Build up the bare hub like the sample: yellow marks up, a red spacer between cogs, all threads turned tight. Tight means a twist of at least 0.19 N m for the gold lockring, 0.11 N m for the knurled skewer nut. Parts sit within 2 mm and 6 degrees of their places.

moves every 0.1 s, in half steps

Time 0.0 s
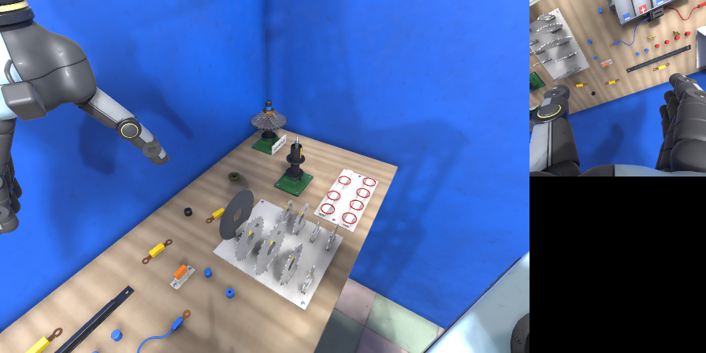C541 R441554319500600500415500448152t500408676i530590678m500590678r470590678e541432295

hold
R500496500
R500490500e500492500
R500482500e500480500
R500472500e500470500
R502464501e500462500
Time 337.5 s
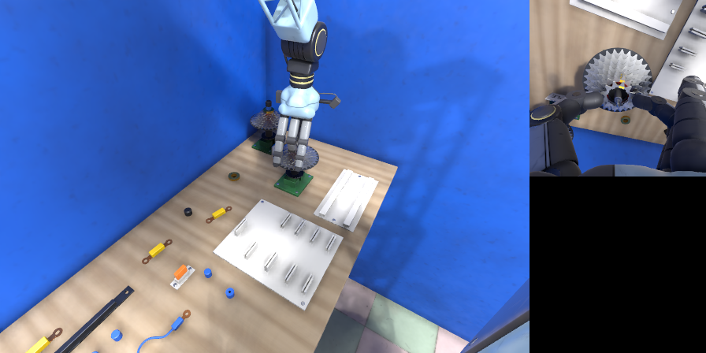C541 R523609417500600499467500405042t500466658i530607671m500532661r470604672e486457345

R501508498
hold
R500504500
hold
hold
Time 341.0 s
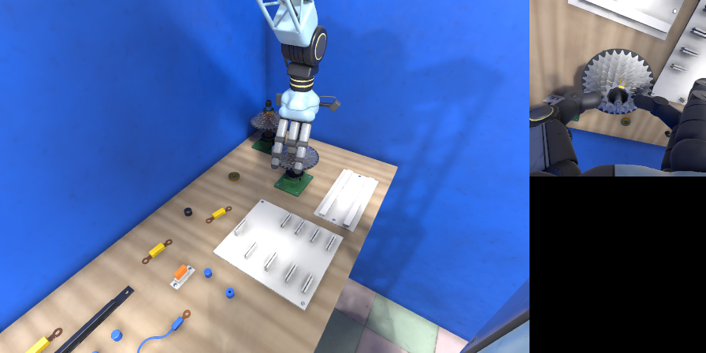C541 R523611417500600499467500405047t500464658i530620662m500534660r470624657e486458346

Ri500505496
hold
R500498500i500502498
R500494500i500502498r500501499
R500488500
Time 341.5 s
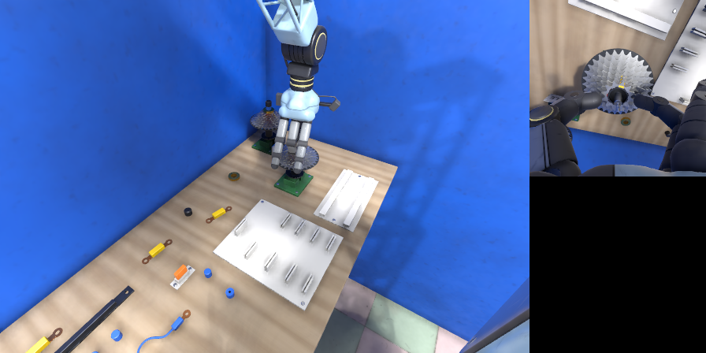C541 R523611417500600499467500405047t500464657i530622659m500534660r470623658e486458346

R500480500i500503497
R500482500
R500490500
hold
Ri500504496
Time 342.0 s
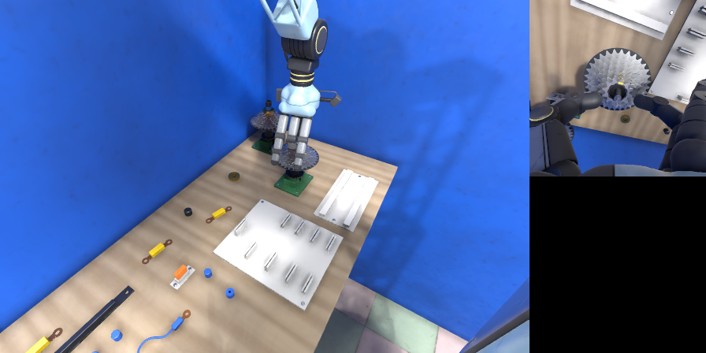C541 R523608417500600499467500405047t500464657i530622659m500534660r470623658e486456345

hold
R500490500t500500501i500502498m500499500
R498476501t500502501i500500499m500496499r500499501
R480472503t500500501i500503497m500499500r500501499
R451488504500504500500t500502499i500502498m500496499r500499500
R423514507500512500500t500499500i500505496m500501501r500502498
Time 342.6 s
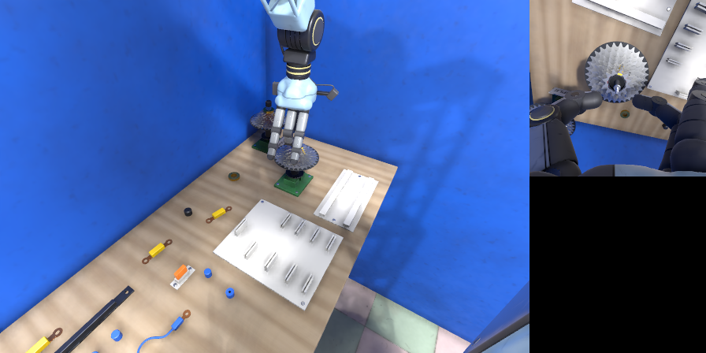C541 R519603417500600500466500406044t500465658i530620661m500532659r470622659e484454342

R407540510500520500500i500505496r500504496
R403556511500526500500t500499500r500505496
R403562511500528500500r500505496
R403564509502530501500m500501500
R403564509502530501500r500501499
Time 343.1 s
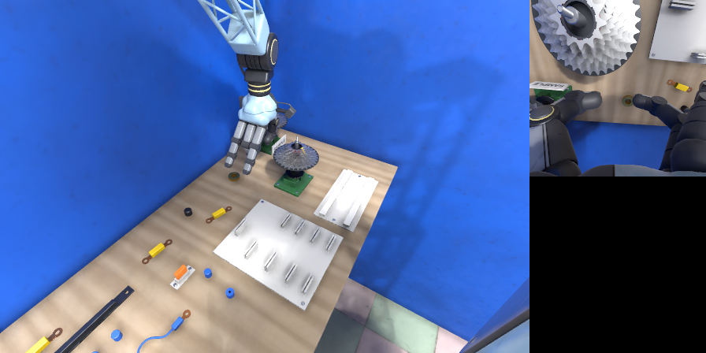C541 R494617420500600499446499416045t500464658i530624657m500533660r470624658e476470336

R409562511502528501500r500501499
R417558511502524501500
R433554507501518502500
R450550506501510502500
R472544504
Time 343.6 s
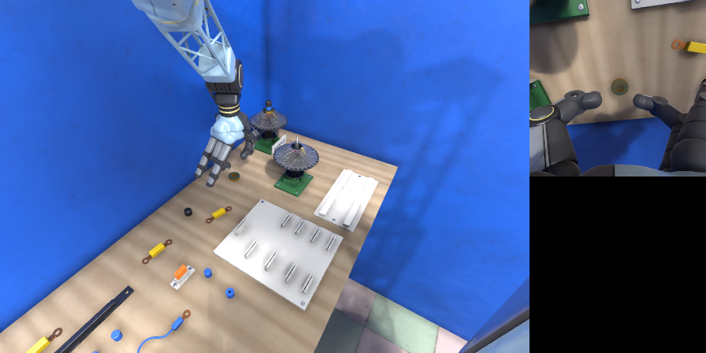C541 R474631422501600499431500427046t500464658i530624657m500534660r470623658e474489333

R486536504
R498524501
hold
R500502500502500501500
R500498500
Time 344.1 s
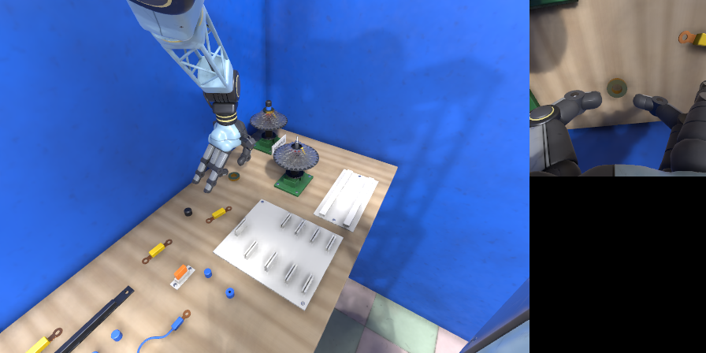C541 R472637422500600500431500428046t500464658i530624657m500534660r470623658e475493334

hold
R500506500
R498518501
R498528501
R497534503
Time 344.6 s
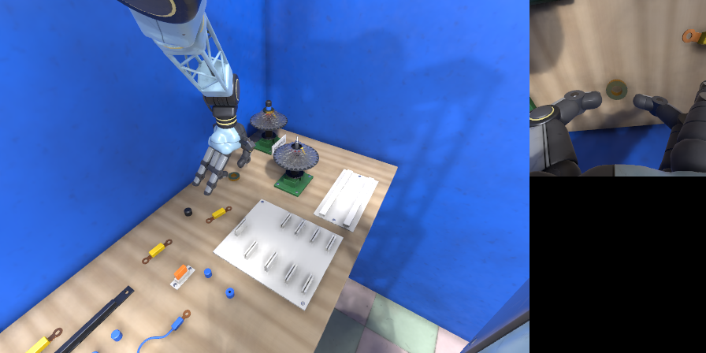C541 R472640422500600500431500428046t500464658i530624657m500534660r470623658e476496334

R498532501
R500526500
R500514500
hold
R500502500
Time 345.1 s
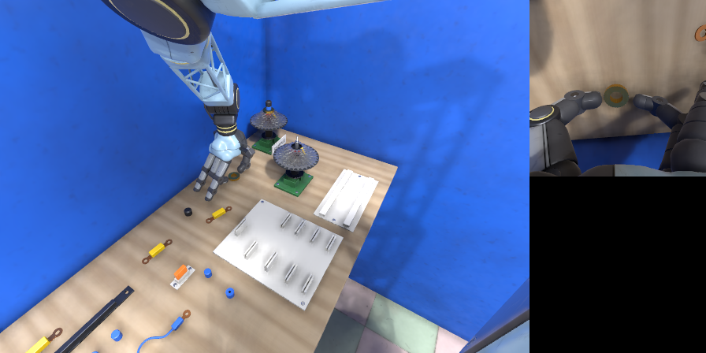C541 R472646422500600500431500428046t500464658i530624657m500534660r470623658e477501335

hold
hold
Rt500502500m500496500
Rt500506500m500493500
Rt500509500m500490500
Rt500511500m500490500
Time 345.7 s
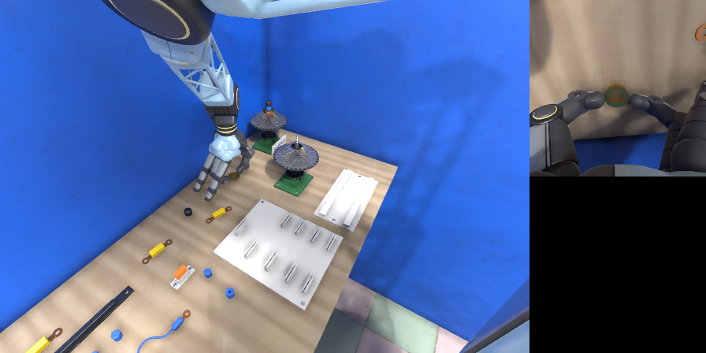C541 R471646422500600500431500428033t500470658i530624657m500526660r470623658e477501335

Rt500504500m500495500
Rt500499499m500498498r500501499
Rt500500498i500497502m500494497r500498501
Rt500501498i500494505r500495504
Rt500503498i500493506m500494498r500494505
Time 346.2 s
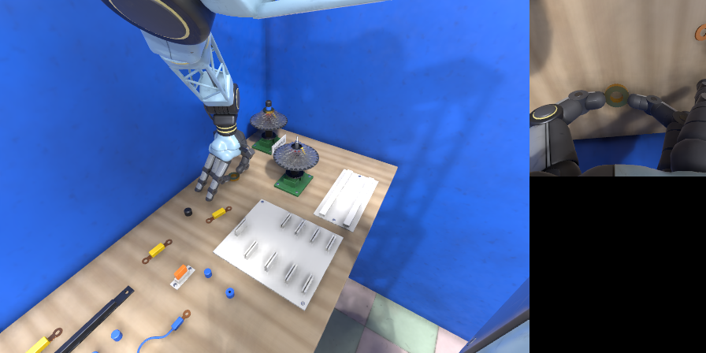C541 R471646422500600500431500428032t500470658i530621660m500525660r470617664e477501335

R502500501t500504499i500492506r500496503
Ri500492506
Ri500492506r500499500
Ri500492505
hold
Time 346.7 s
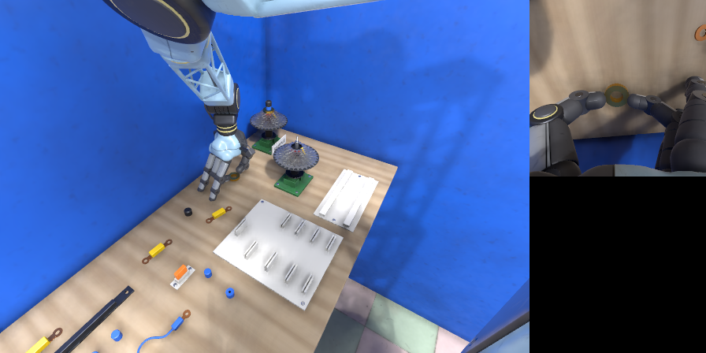C541 R472645422500600500431500428031t500470658i530609669m500524660r470610669e477501335

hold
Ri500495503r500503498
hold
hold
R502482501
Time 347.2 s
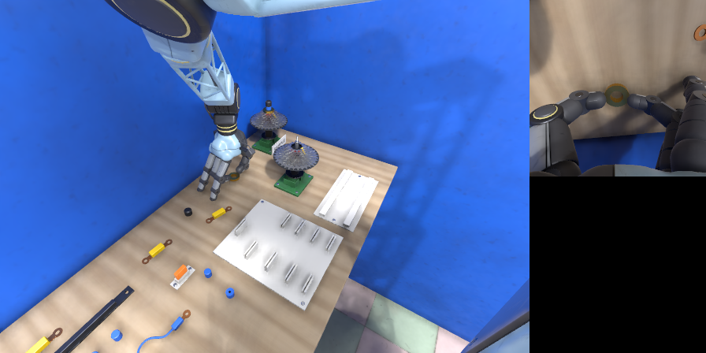C541 R472645422500600500431499428031t500470658i530607670m500524660r470611668e478501335

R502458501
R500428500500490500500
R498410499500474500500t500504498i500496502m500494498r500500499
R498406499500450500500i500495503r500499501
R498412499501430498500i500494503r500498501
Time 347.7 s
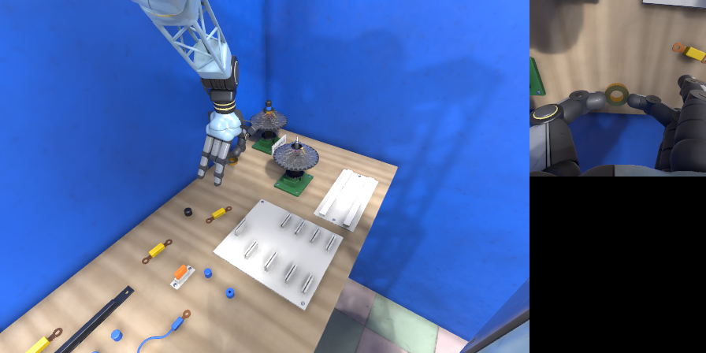C541 R472626422499600500451500413030t500470658i530601674m500524660r470608671e474485333

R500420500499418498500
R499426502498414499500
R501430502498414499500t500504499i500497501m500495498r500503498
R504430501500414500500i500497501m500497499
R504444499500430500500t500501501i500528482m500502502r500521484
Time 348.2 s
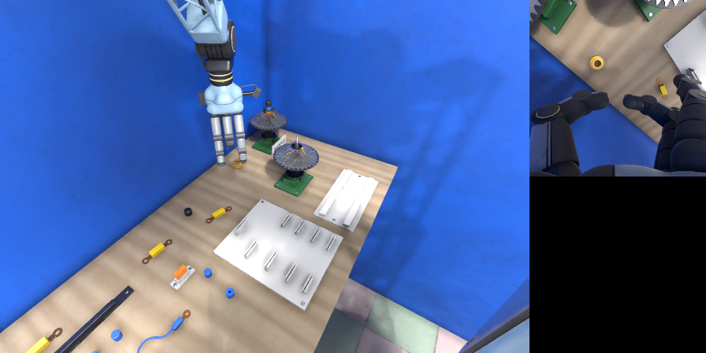C541 R472607422500600501525501403019t500475656i530596676m500518658r470605672e474467332

R504470499498464499500t500499501m500502502
Rt500501501i500522485m500499501r500516488
Rt500502501i500508493m500501501r500508493
R499504502502502501500m500502501
R501516511505510506500t500498501m500506501
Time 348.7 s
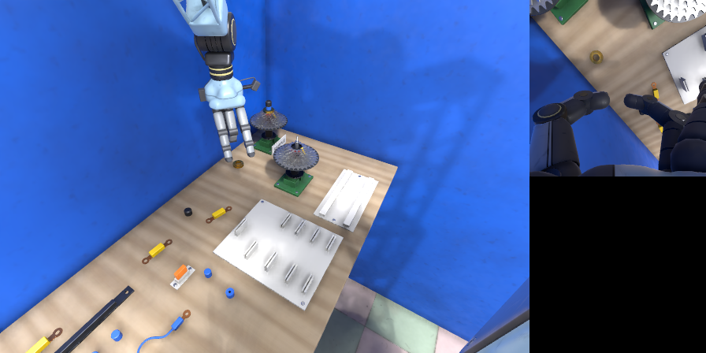C541 R472605423499600501533501406020t500476658i530624657m500520660r470624657e475463333

R503532518508522509500t500491501m500511501
R506542523510540515500t500488501m500512500
R504542522514552523500t500490501
R506540521515558527500
R505538520512558529500t500497500m500502500
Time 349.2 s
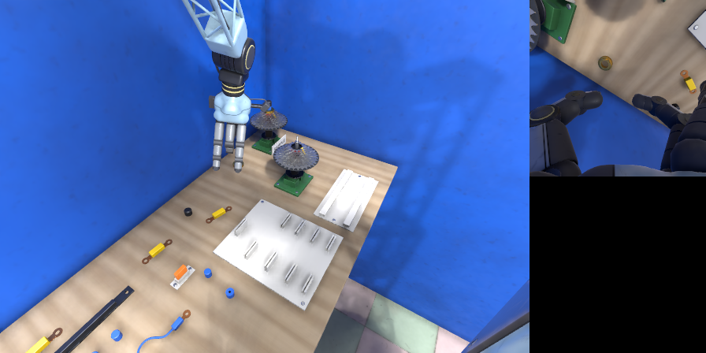C541 R473616429485598514492513401044t500465659i530624657m500532660r470625657e478465338

R505540520509558532500t500499499
R505538520509554534500m500501500
R507536519507550533500e552496557
R503532518503546532500e556500558
R504532516501544534500
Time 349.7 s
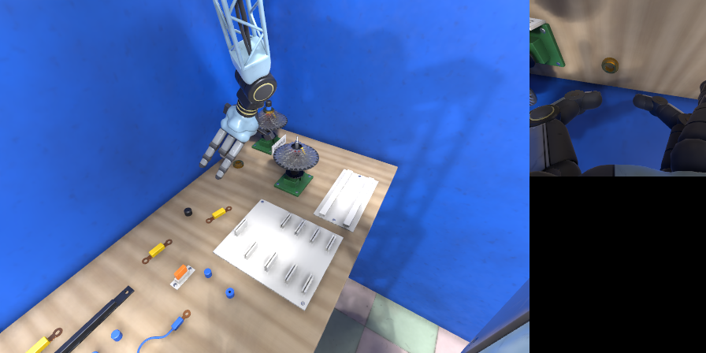C541 R474625434469590529446508416046t500464658i530624657m500533660r470625657e490465351

R503534518500546535500
R503538518499546537500
R504544522499544537500
R505544520499532531500
R502538515501518519500
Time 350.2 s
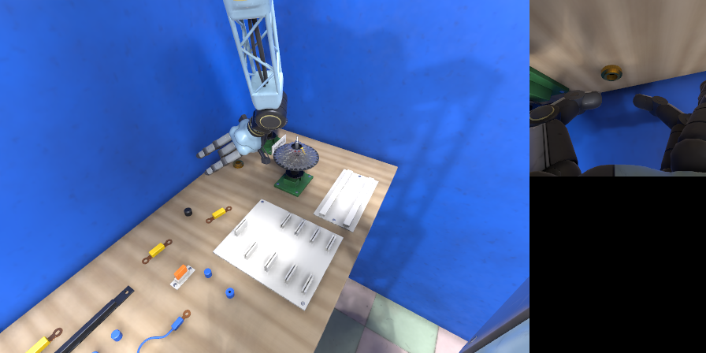C541 R474635439456580541421487441046t500464658i530624657m500533660r470625657e496476358

R502524509502506509500
hold
hold
R500500500
hold
R500506500
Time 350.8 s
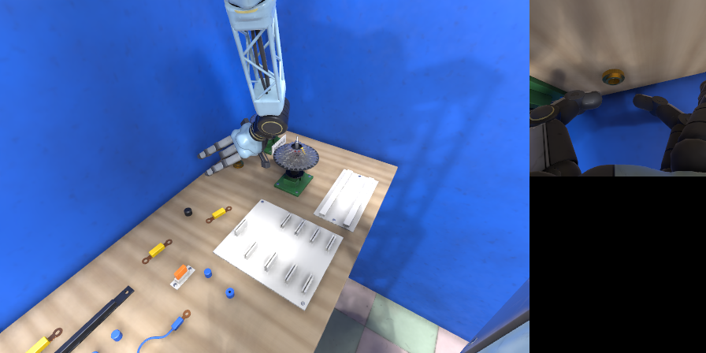C541 R474637440455579542420486441046t500464658i530624657m500533660r470625657e497480359

R500516500
R502526501
R502530501
R502528501
R500524500
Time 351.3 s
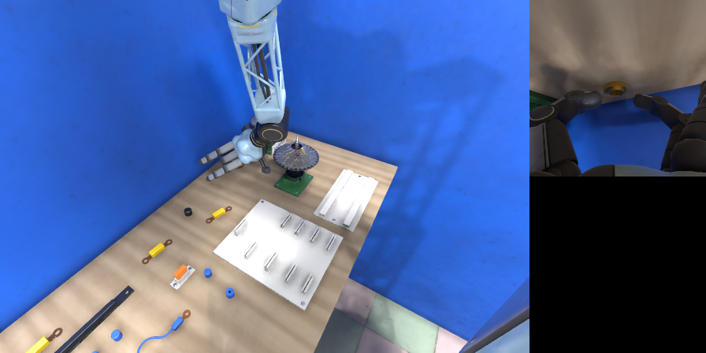C541 R475644440455579542420486441046t500464658i530624657m500533660r470625657e498486359

R499512502
hold
R502502499
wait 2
R501504498
R501506498
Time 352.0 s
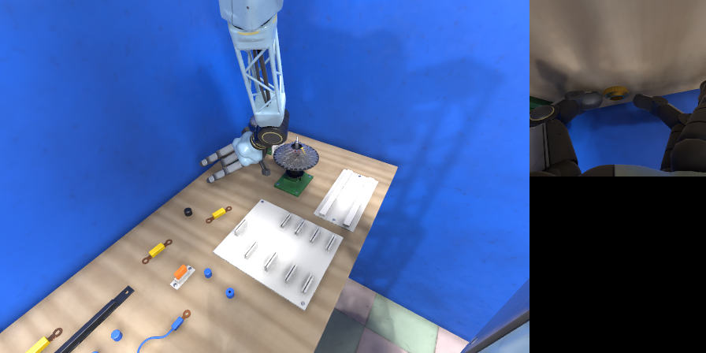C541 R475645440455579542420486441045t500465657i530624657m500533660r470625657e498488359

R501508498
R500500500
Rt500499501
hold
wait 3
R501500498t500501500m500496500
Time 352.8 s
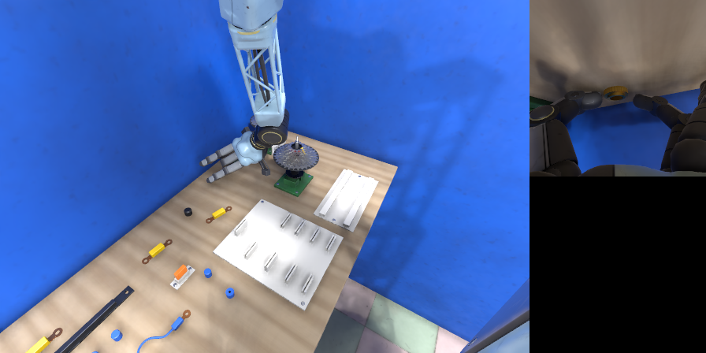C541 R474645440455579542420486441045t500465658i530624657m500533660r470625657e498488359

Rt500505500m500493500
Rt500509500m500490500
Rt500511500m500493500
Rt500506500m500495500
Rt500498500m500499500
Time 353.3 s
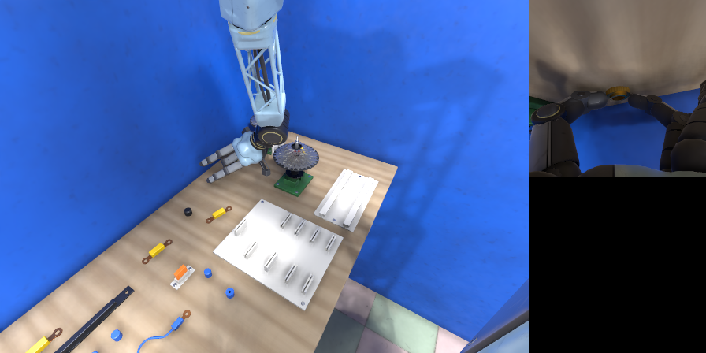C541 R475645440455579542420486441030t500472659i530624657m500526661r470625657e498488359

Rt500498499i500499502m500495498r500498502
Rt500500498i500495505m500492496r500494505
Rt500503498i500493506r500493506
Ri500493506r500493506
Rt500505498i500492506m500494498r500492506
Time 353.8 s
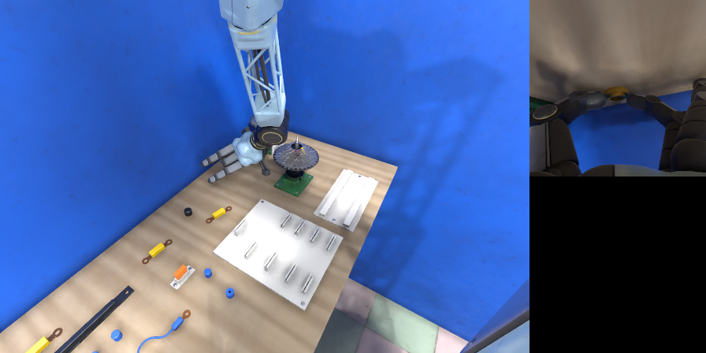C541 R475645440455579542420486441030t500470658i530618663m500524660r470618663e498488359

Ri500492506r500492506
Ri500492506r500492506
Ri500492505r500492505
Ri500492505
Rr500497502
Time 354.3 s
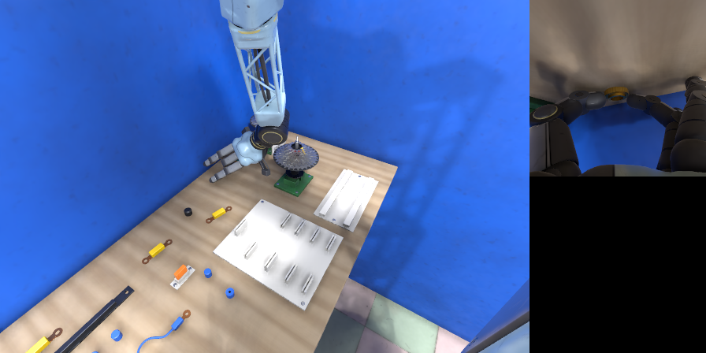C541 R474645440455579542420485441030t500470658i530610669m500524660r470605671e498488359

Ri500492505r500496502
hold
hold
R502498501i500493504r500497502
R501494502r500496502
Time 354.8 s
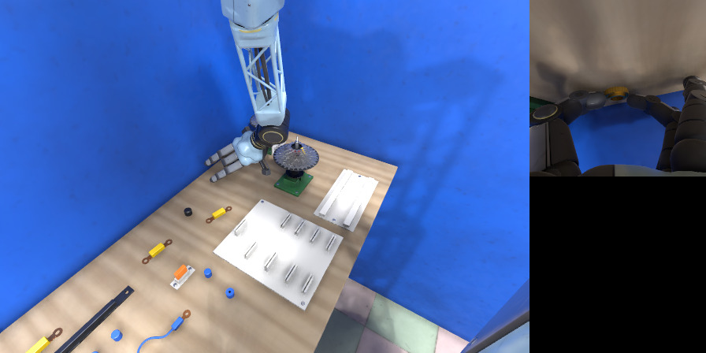C541 R475645440455579542420485441030t500470658i530607671m500524660r470601674e498487360

R499486502
R498478499i500493504r500499500
R498470499r500499500
R499468502
R502480501i500498501r500497501
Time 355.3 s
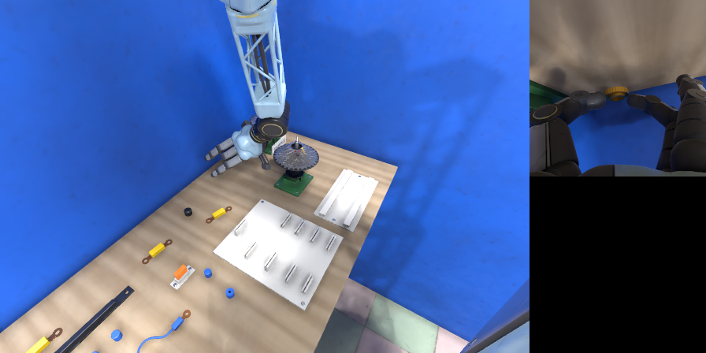C541 R475639440455579542420486441030t500470658i530599675m500524660r470598675e497482359

R500492500
hold
hold
R500482500
R500462500
R500438500
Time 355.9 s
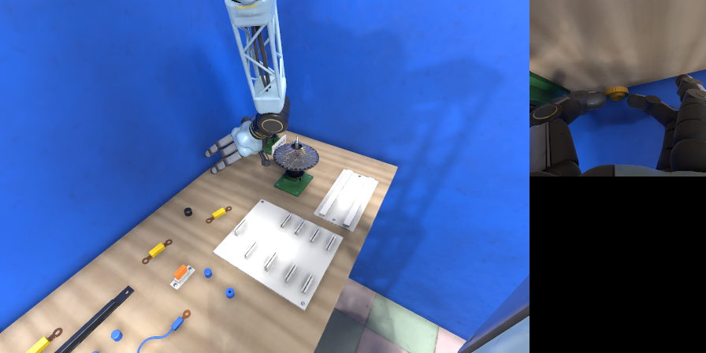C541 R475635440455579542420486441030t500470658i530599675m500524660r470595676e497477359

R500428494
R500424485
R497430474
R497446460
R497466447498502501500
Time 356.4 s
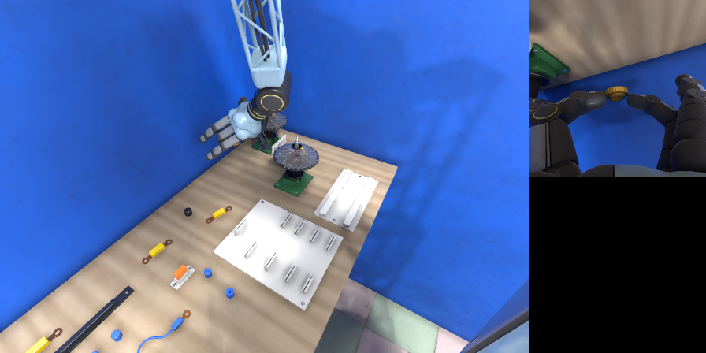C541 R474617435455579542420486441030t500470658i530599675m500524660r470595676e494460354

R498486449496512507500
R496498463492526514500
R498506479488536519500
R500506487487542523500
R501506490486542527500
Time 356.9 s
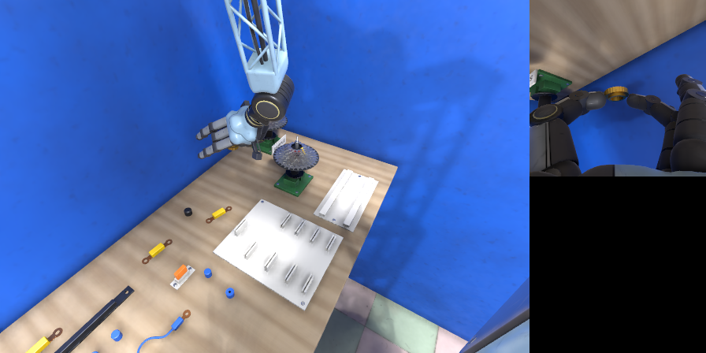C541 R474616426455576547412471463030t500470658i530599675m500524660r470595676e493456352

R499506489488542528500
R500506492487542530500
R500508492487542530500
R500508492487540531500
R498508491487540531500
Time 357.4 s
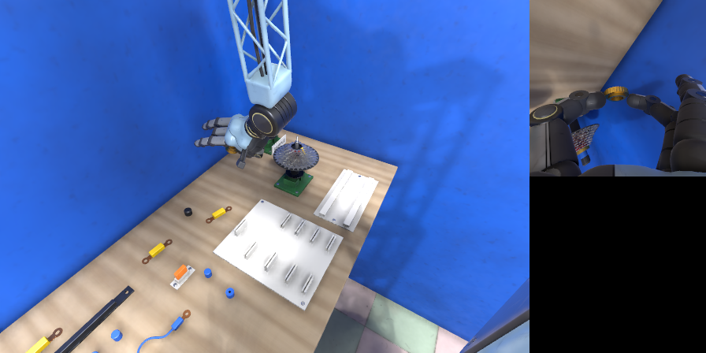C541 R474618424455571555416446502030t500470658i530599675m500524660r470595676e498457357

R500506494487540531500
R500506494486538533500
R502508494488538534500
R502508494488536534500
R498508493487536536500t500504499i500498500r500499500
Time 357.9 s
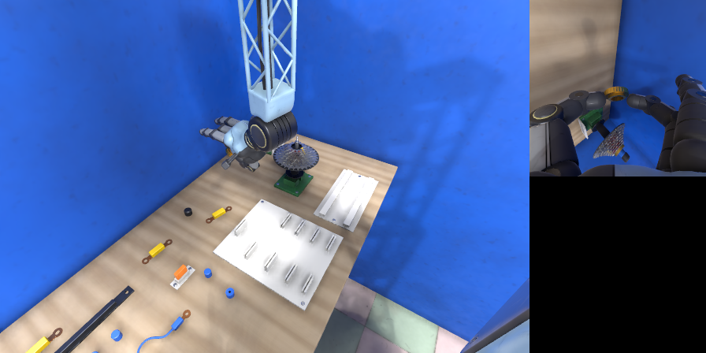C541 R474620423456564563442426535030t500470658i530599675m500524660r470595676e507460364

R499508496487536538500
R501510496487534538500
R501508496489534538500i500498501
R500510494489534538500
R500510494488532540500
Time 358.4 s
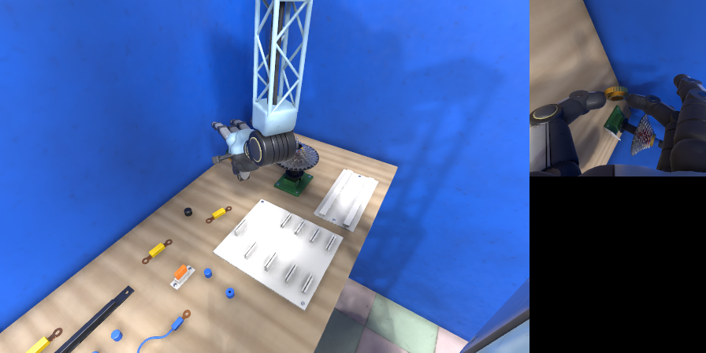C541 R474622421457557570484419556030t500470658i530595676m500524660r470594676e518468372

R499508498488530540500
R501510498488530542500
R499510498488530542500
R500510494488528542500
R499508496488526542500
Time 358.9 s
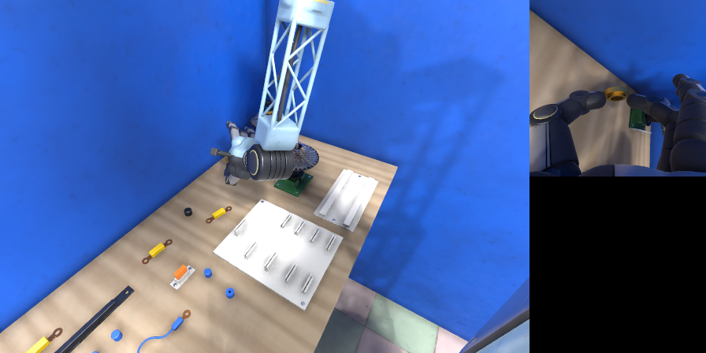C541 R473624421458550576530429563030t500470658i530595676m500524660r470594676e532478379

R501510496487526544500
R501510498489526545500
R501510498489526545500
R499512498488524547500
R499514496489522545500
